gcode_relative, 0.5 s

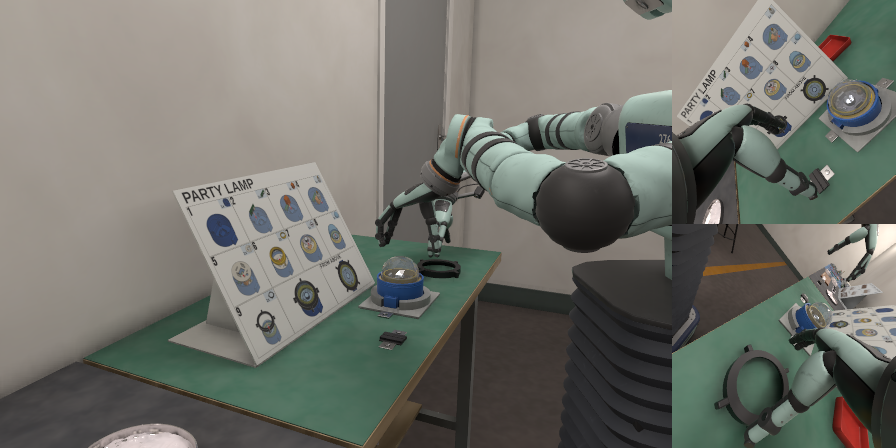R 399 -323 56, 0 0 -100, 38 93 0, 81, tips 13 -24 96, 18 101 97, 4 102 98. L 504 6 162, 0 -1 -100, -89 46 -1, 81, tips 12 8 104, 18 -86 105, 3 -86 105. Camera 582 876 401, 5 -97 -23, -100 -5 -1

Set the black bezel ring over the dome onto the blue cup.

T1 M100 (thumb) 0.1 1.3 0.9
T1 M100 (index) -0.1 1.8 -1.2
T1 M100 (middle) 0.4 0.1 -0.3
T2 G91 G1 X-1.5 Y63.7 Z-17.6 A-0.1 B-0.2 C-2.2 S80.0
